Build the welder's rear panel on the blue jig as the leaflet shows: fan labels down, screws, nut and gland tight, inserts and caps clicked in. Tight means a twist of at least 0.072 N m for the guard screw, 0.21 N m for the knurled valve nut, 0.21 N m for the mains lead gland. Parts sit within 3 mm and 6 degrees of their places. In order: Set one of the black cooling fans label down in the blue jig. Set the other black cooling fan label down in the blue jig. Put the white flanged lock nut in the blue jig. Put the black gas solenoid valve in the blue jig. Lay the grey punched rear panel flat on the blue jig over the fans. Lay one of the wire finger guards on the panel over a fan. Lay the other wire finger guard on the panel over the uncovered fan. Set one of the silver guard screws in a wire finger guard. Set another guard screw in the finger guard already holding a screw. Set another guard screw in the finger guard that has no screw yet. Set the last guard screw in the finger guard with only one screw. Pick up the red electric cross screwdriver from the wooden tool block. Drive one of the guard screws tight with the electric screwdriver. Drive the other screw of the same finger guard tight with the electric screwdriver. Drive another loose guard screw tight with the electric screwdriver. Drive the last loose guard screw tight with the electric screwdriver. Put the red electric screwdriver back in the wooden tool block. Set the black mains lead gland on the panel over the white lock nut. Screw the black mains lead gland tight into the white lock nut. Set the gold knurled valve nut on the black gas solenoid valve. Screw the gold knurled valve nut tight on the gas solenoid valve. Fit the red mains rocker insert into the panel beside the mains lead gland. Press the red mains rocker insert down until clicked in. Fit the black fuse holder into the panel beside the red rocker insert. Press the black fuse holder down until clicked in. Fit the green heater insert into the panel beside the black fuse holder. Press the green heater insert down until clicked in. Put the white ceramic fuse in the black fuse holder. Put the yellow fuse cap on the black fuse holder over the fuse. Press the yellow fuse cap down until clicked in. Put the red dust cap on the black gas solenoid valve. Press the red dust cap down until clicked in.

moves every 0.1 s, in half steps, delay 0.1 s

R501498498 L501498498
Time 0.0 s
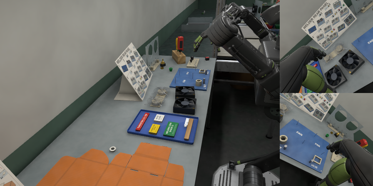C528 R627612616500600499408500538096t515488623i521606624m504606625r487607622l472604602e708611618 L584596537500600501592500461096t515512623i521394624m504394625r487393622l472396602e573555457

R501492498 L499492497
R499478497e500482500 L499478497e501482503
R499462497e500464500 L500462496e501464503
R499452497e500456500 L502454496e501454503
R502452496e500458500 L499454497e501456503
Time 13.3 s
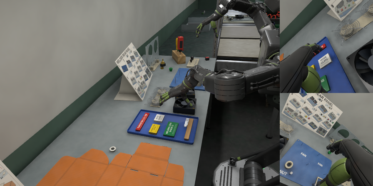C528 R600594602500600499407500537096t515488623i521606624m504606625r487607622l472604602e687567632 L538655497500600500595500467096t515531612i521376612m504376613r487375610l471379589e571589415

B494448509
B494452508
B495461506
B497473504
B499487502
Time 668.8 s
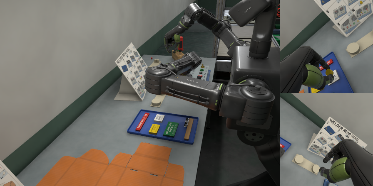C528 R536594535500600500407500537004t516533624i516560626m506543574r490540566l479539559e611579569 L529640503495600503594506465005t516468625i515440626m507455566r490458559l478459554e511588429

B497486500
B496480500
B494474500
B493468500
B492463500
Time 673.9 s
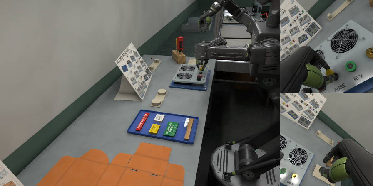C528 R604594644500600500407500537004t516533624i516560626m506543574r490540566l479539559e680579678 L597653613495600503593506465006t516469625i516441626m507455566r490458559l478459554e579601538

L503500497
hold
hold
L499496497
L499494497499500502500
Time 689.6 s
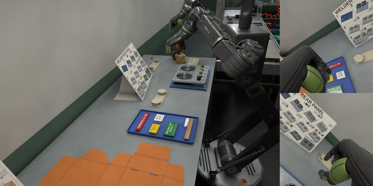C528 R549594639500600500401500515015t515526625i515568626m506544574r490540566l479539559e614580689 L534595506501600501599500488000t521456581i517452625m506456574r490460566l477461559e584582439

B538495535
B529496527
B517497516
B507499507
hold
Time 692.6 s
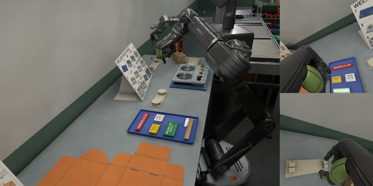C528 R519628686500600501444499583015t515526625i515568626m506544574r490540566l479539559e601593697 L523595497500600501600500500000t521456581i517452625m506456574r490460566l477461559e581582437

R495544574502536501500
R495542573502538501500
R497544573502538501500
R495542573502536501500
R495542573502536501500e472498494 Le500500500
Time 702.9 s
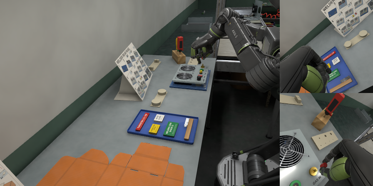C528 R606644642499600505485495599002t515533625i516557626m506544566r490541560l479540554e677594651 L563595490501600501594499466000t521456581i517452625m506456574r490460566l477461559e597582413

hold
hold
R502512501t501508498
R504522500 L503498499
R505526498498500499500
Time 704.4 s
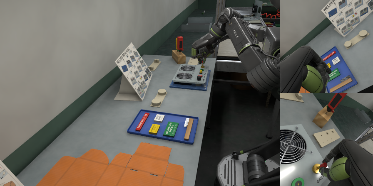C528 R607652642499600508485492599002t515533625i516557626m506544566r490541560l479540554e677597651 L563595489501600501594500466000t521456581i517452625m506456574r490460566l477461559e597582413

hold
R503498499
hold
hold
R503496499
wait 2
R502500501
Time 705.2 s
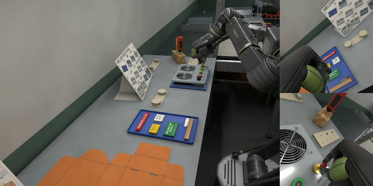C528 R607652642499600509485491598002t515533625i516557626m506544566r490541560l479540554e676597651 L563595489501600501594500466000t521456581i517452625m506456574r490460566l477461559e597582413

hold
R503500499501500498500
R501498498
hold
hold
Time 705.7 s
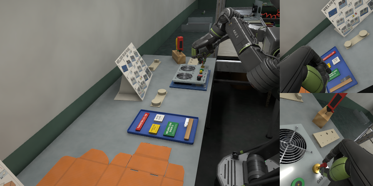C528 R607652642500600509485491598002t515533625i516557626m506544566r490541560l479540554e676597651 L563595489501600501594500466000t521456581i517452625m506456574r490460566l477461559e597582413

R503496499
R503494499499500502500
R502496501
R500500500
hold
hold
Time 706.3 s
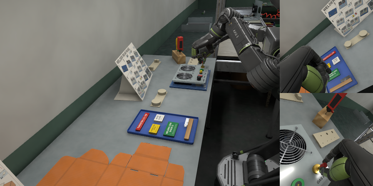C528 R607652642500600509485491598002t515533625i516557626m506544566r490541560l479540554e676597651 L563594489501600501594500466000t521456581i517452625m506456574r490460566l477461559e597582413

R503498499
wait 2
R503500499
R503504499
R503504499
R501504498
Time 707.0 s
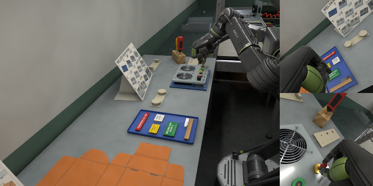C528 R607653642500600509485491598002t515533625i516557626m506544566r490541560l479540554e676598651 L563595489501600501594500466000t521456581i517452625m506456574r490460566l477461559e597582413

hold
hold
hold
hold
hold
R503504499
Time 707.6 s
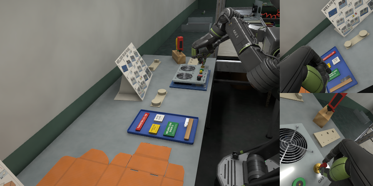C528 R607653642500600509485491598002t515533625i516557626m506544566r490541560l479540554e676598651 L563595489501600501594500466000t521456581i517452625m506456574r490460566l477461559e597582413

R503508499
R503510499
R501508498
hold
hold
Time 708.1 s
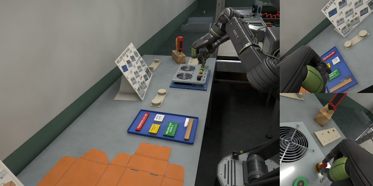C528 R607656642500600509485491598001t515534625i516557626m506544566r490541560l479540554e676599651 L563595489501600501594500466000t521456581i517452625m506456574r490460566l477461559e597582413

R503498499
hold
hold
Rt500505499i501494498
Rt500501500i500498500
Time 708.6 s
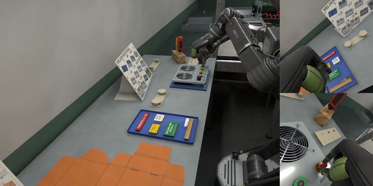C528 R607656642500600509485491598002t515534625i516557626m506544566r490541560l479540554e676599651 L563595489501600501594500466000t521456581i517452625m506456574r490460566l477461559e597582413

Rt500498500i500502500
Rt500497500i500503500
Rt500494500i499508499m500500501r500500501l500500501
Rt500494499i499509498m500499503r500500502l500500502
Rt500499499i499505499m500498504l500500503
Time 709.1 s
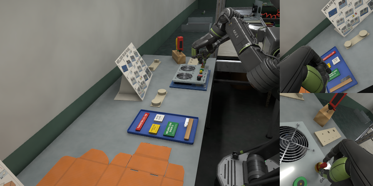C528 R607656642500600509485491598009t515529625i515562626m506544567r490541560l479540554e676599651 L563595489501600501594500466000t521456581i517452625m506456574r490460566l477461559e598582413

Ri500501500m500498504r500500502l500500503
Rt500502500m500500502r500500502
Ri500498500m500500502l500500502
R500494500r500500502
R500478500m500500502
R503464499r499500502l500499501
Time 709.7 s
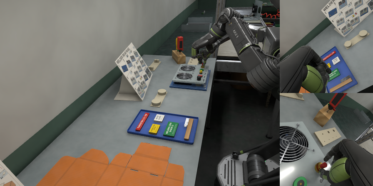C528 R607656642500600509485491598009t515529624i515565626m507542572r490541563l478540558e676599651 L563595489501600501594500466000t521456581i517452625m506456574r490460566l477461559e597582413

R503460499503500499500m500501501
R503466499m500501501r500499501
R501478498r500499501
Rm499501501l501500500
R502498501
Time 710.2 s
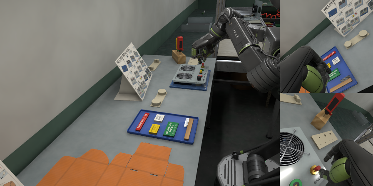C528 R607648642500599510485490598009t515529624i515565626m507543573r490540566l478539559e676597651 L563595489501600501594500466000t521456581i517452625m506456574r490460566l477461559e597582413

hold
Rt501501500i500501500m500501501
Rt520505500i500511501m500500509r500500502
Rt542526489i502545495m498517538r499503524l500498508
Rt548545474i505563483m497564550r496536552l495511534
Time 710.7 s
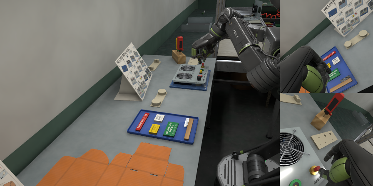C528 R607648642500599510485490598010t520530625i515568626m506543576r490540566l479539559e676597651 L563595489501600501594500466000t521456581i517452625m506456574r490460566l477461559e597582413

Rt530557460i510561472m496598524r491589539l486549543
Rt503551459i509532480m500591489r494595509l480578520
Rt489532474i506513490m502550476r496567480l484566496
Rt494511490i502504496m502511492r501517490l493528489
Rt499497503i497488511m500487510l498508494
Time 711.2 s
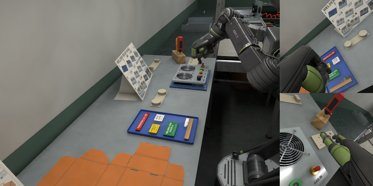C528 R607648642500599510485490598030t563598578i525639602m503648607r482635606l460609597e676597651 L563595489501600501594500466000t521456581i517452625m506456574r490460566l477461559e597582413

Rt496483511i491456526m499442520r502469516l501490506
Rt485470513i491427523m501407493r504423504l509456510
Rt472460505i496428510m503415459r506412471l517428486
Rt469461494i500456499m502454454r505439448l515439461
Ri501486498l513472462
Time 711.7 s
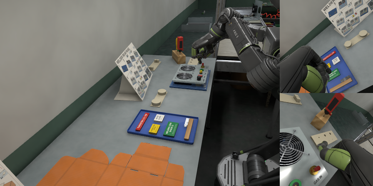C528 R607648642500599510485490598000t545573589i516568629m505556605r487561609l464566602e676597651 L563595489501600501594500466000t521456581i517452625m506456574r490460566l477461559e597582413

Rt488486496i500496499m500498493l505496481
Rt494497497i500497499m500500495r501499495l501499494
R503502499497500501500t498498499i500497499m500500496l500500495
R502508501493500501500t498498499i500498499r500500499
R504516502488500501500t498498498i500498500
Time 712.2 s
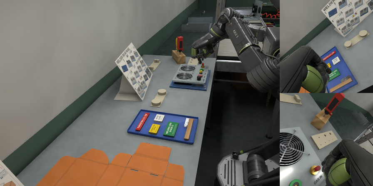C528 R607648642500600509485491598000t523546582i517550625m506544575r490540567l478538561e676597651 L563595489501600501594500466000t521456581i517452625m506456574r490460566l477461559e597582413

R504518502487500500500e514494504
R504514502489500499500e513496501
R502506501493500501500
hold
R503500499
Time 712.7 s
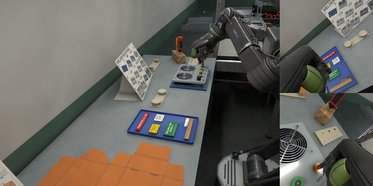C528 R607652642499600500485500599000t521544580i517547624m506544575r490540566l477539559e679597651 L563594489501600501594500466000t521456581i517452625m506456574r490460566l477461559e597582413

hold
hold
R503502499
R503504499
R503506499
hold
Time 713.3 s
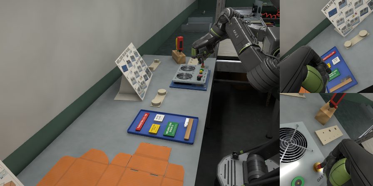C528 R608653642499600500485500599000t521544580i517546624m506544575r490540566l477539559e679597651 L563595489501600501594500466000t521456581i517452625m506456574r490460566l477461559e597582413

R503504499i500502501
hold
Ri500503501
Ri499503501
R503504499
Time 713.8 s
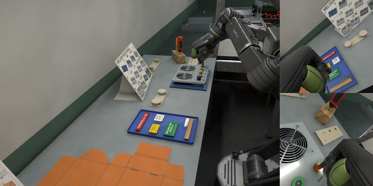C528 R607653642499600500485500599000t521544580i518546624m506544575r490540566l477539559e679597651 L563595489501600501594500466000t521456581i517452625m506456574r490460566l477461559e597582413

hold
R503508499i499503501
R503514499
R503518499
R503520499i499504501
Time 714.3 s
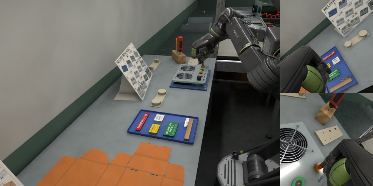C528 R607653642498600500485500599000t521544580i517546624m506544575r490540566l477539559e679597651 L563594489501600501594500466000t521456581i517452625m506456574r490460566l477461559e597582413

R503524499i499505502
R503526499
R503526497
R503526497498498495500
R503524497i498508502
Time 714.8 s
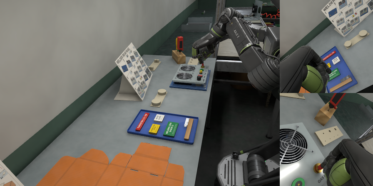C528 R607653642497600501485499599000t521544580i518545623m506544575r490540566l477539559e679597651 L564594489501600501594500466000t521456581i517452625m506456574r490460566l477461559e597582413

R503520497
R504514495i498508503
R503506497i498511504
R505504498i498511503
Ri499507502
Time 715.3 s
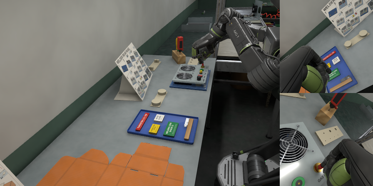C528 R607653642499600500484500599000t521544580i517548624m506544575r490540566l477539559e679597651 L563595489501600501594500466000t521456581i517452625m506456574r490460566l477461559e597582413

Ri499505501
hold
hold
hold
R504494502i499507502
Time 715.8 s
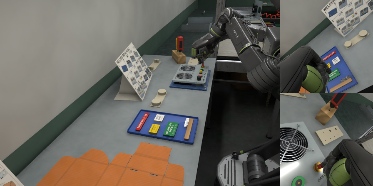C528 R607653642499600500484500599000t521544580i517547624m506544575r490540566l477539559e679597651 L563594489501600501594500466000t521456581i517452625m506456574r490460566l477461559e597582413

R504482502
R502474501i499503501
R503474499i500498500
R503482499i500497499
hold
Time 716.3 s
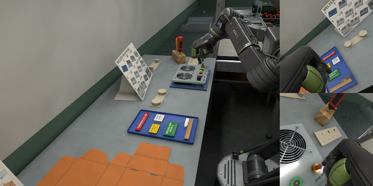C528 R608649642500600500485500599000t521544580i517551625m506544575r490540566l477539559e680596651 L563595489501600501594500466000t521456581i517452625m506456574r490460566l477461559e597582413

R501498498i500499500
hold
hold
hold
R501480498
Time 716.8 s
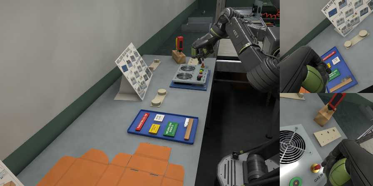C528 R608648642500600500485500599000t521544580i517548625m506544575r490540566l477539559e680596651 L563594489501600501594500466000t521456581i517452625m506456574r490460566l477461559e598582413

R502458496500496500500
R501434487500486500500
R503420479502476501500e511474501
R504422473502468501500e513474500
R503432470500466500500e513478500
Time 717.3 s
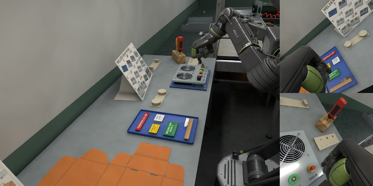C528 R608634639500600500472500596000t521544580i517548625m506544575r490540566l477539559e681592651 L563594489501600501594500466000t521456581i517452625m506456574r490460566l477461559e598581412

R503440469501464498500e511486501
R502440468500462500500e512482499
R502446468500462500500
R502446468500462500500
R502442468500462500500
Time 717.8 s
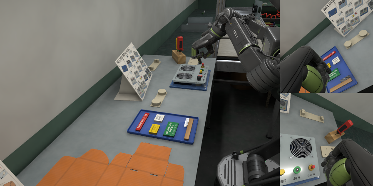C528 R608618630500600500441500581000t521544580i517548625m506544575r490540566l477539559e684587651 L563595489501600501594500466000t521456581i517452625m506456574r490460566l477461559e597582413

R502442468500464500500
R501444470500464500500
R501444470500462500500
R503444469500462500500
R503446469500464500500
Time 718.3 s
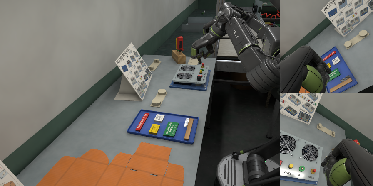C528 R607603622500600500417500555000t521544580i517548625m506544575r490540566l477539559e685584651 L563595489501600501594500466000t521456581i517452625m506456574r490460566l477461559e597582413

R504454473500470500500
R501464478500476500500
R501478487498486499500
hold
R503498499500500500500
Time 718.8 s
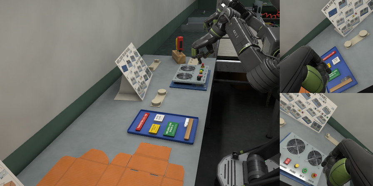C528 R607594617500600500407500536000t521544580i517548625m506544575r490540566l477539559e683581650 L563595489501600501594500466000t521456581i517452625m506456574r490460566l477461559e597582413

hold
hold
hold
hold
hold
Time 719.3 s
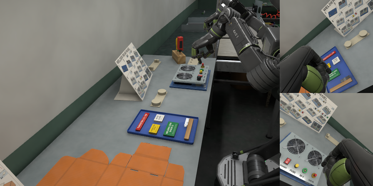C528 R607594617500600500407500536000t521544580i517548625m506544575r490540566l477539559e683581650 L563595489501600501594500466000t521456581i517452625m506456574r490460566l477461559e597582413

hold
hold
hold
hold
hold
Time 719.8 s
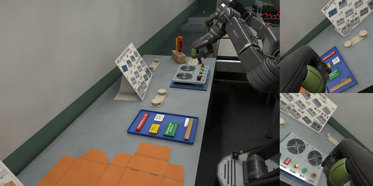C528 R607594617500600500407500536000t521544580i517548625m506544575r490540566l477539559e683581650 L563595489501600501594500466000t521456581i517452625m506456574r490460566l477461559e597582413

done
